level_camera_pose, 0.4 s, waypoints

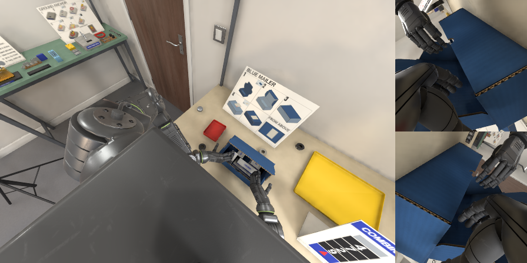R 303 644 113, 66 24 71, -73 -5 68, 61, tips 13 2 105, 18 76 106, 3 76 105, -10 77 103, -23 76 91. L 140 642 260, 63 24 74, -77 4 64, 76, tips 12 6 104, 18 -82 105, 3 -83 105, -10 -84 102, -23 -82 89. Base. Head 42 60. Camera 1601, 0 87 50, 100 0 0
R576661278566524571427495568061t500500500i500500500m500500500r500500500l500500500 L535660315563524574423504564076t500500500i500500500m500500500r500500500l500500500 B500500500 E500500

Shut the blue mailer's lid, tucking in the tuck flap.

R574660276566524571427495568061i500501500r500501500l500502500 L533660313563524574423504564078i500498500m500498500r500499500l500497498 E499500
